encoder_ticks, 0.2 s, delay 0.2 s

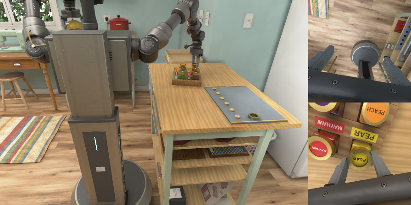R joints -47 143 -15 79 -17 44 -157, 509 -627 931, 0 -1 -100, 95 30 -1, 50. L joints 145 16 -133 83 -77 54 142, 536 236 1181, 0 0 -100, 0 -100 0, 110. Torso joints 663. Base. Camera -893 -234 1390, 87 -5 -49, -6 -100 1
1516,3681,1875,2941,1854,2553,260,50,3698,2225,533,2988,1170,2666,3667,110,663,0,0,2048

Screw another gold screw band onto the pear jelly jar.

1514,3628,1986,2920,1691,2535,727,38,3697,2224,532,2987,1169,2667,3666,110,663,0,0,2048
